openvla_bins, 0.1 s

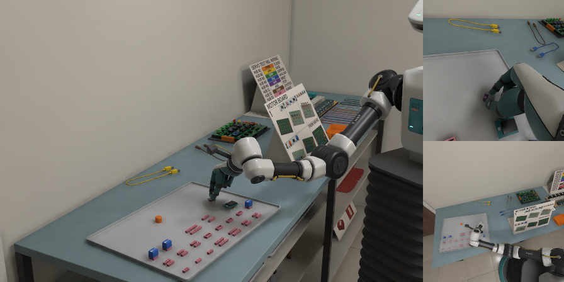R 4 173 1650, -33 92 23, -23 -31 92, 0, tips 15 36 124, 16 59 125, 6 44 69, -10 40 61, -21 40 55. Base. Camera 722, 0 -95 -31

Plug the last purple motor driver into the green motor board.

126 118 128 128 127 126 1 128 128 128 128 128 128 128 128 128 128 128 128 128 128 127 128 128 128
